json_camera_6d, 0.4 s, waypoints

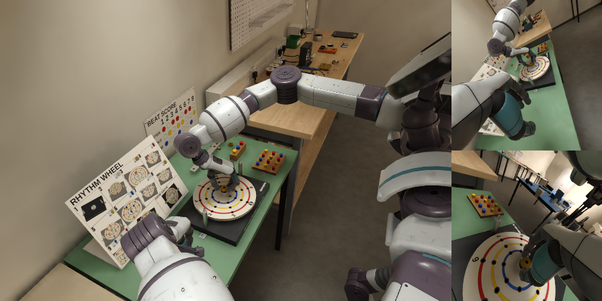R -11 143 1185, 4 80 60, 100 -2 -4, 25, tips 21 35 153, 34 81 155, 9 80 154. L -120 285 812, 2 80 60, -5 60 -80, 42, tips 22 -27 153, 34 -89 154, 9 -89 154. Base. Camera 923, -4 -80 -60
{"right": {"position": [-0.011, 0.143, 1.185], "rotation": [0.020, -0.597, 0.802, 0.999, -0.023, -0.042], "gripper": 0.025, "thumb": [0.021, 0.035, 0.153], "index": [0.034, 0.081, 0.155], "middle": [0.009, 0.080, 0.154]}, "left": {"position": [-0.120, 0.285, 0.812], "rotation": [0.998, 0.012, -0.056, -0.052, 0.599, -0.799], "gripper": 0.042, "thumb": [0.022, -0.027, 0.153], "index": [0.034, -0.089, 0.154], "middle": [0.009, -0.089, 0.154]}, "base": [0.000, 0.000, 0.000]}

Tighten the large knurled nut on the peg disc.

{"right": {"position": [-0.011, 0.143, 1.185], "rotation": [0.020, -0.597, 0.802, 0.999, -0.022, -0.042], "gripper": 0.013, "thumb": [0.022, 0.047, 0.151], "index": [0.033, 0.074, 0.153], "middle": [0.009, 0.075, 0.153]}, "left": {"position": [-0.120, 0.285, 0.812], "rotation": [0.998, 0.012, -0.056, -0.052, 0.599, -0.799], "gripper": 0.042, "thumb": [0.022, -0.026, 0.153], "index": [0.034, -0.089, 0.154], "middle": [0.009, -0.090, 0.154]}, "base": [0.000, 0.000, 0.000]}
